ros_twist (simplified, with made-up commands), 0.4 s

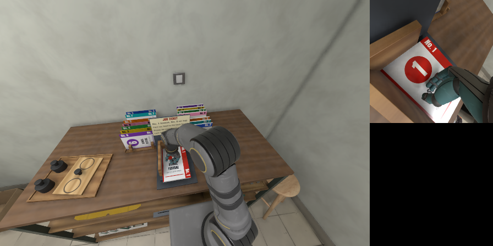R 411 170 63, 0 57 -82, 0 -82 -57, 16, tips 13 27 104, 18 54 106, 3 56 107. Base. Camera 22 146 695, 73 -13 -67, -17 -99 0

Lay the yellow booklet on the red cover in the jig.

twist: {linear: {x: 0.040, y: -0.098, z: 0.132}, angular: {x: -0.14, y: -0.02, z: 0.28}}
gripper: {position: 0.013}
thumb: {thumb_x: 0.000, thumb_y: 0.000, thumb_z: 0.000}
index: {index_x: 0.000, index_y: -0.008, index_z: -0.003}
middle: {middle_x: 0.000, middle_y: -0.017, middle_z: -0.006}
cmd_vel: {linear: {x: 0.000, y: 0.000}, angular: {z: 0.000}}
